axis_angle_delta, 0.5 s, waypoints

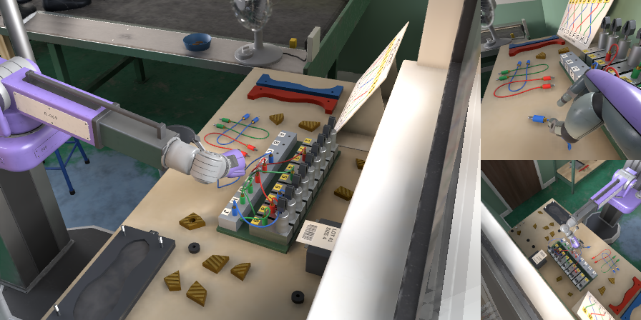R 650 133 65, -53 43 -73, 62 78 0, 9, tips 15 28 122, 15 67 123, 6 36 87, -9 31 78, -18 32 70. Base. Camera 1186 -884 962, -34 72 -61, 92 40 -4

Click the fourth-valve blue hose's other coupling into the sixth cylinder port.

position: 0.0 0.8 -1.4; rotation: 0.28 0.44 0.85 4.1; gripper: 0.9; thumb: 0.0 0.0 0.0; index: 0.0 0.0 0.0; middle: 0.0 0.0 0.0; ring: 0.0 0.0 0.0; little: 0.0 0.0 0.1
base: 0.0 0.0 0.0
